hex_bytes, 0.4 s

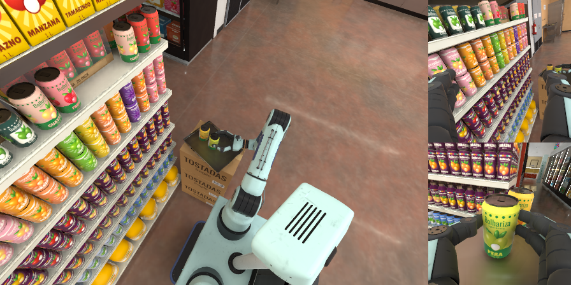R 142 1117 729, -97 17 18, 19 0 98, 57, tips 0 -39 176, 15 40 178, -15 40 178. L -304 611 -68, -21 14 97, 96 19 18, 152, tips 0 92 177, 15 -91 178, -15 -91 178. Camera 2042, 10 84 53, 99 -11 0

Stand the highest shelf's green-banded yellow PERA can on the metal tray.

7FB7FD80480080080095680064D87C80095E854800968853800800800800800800000800800800800800800800800800
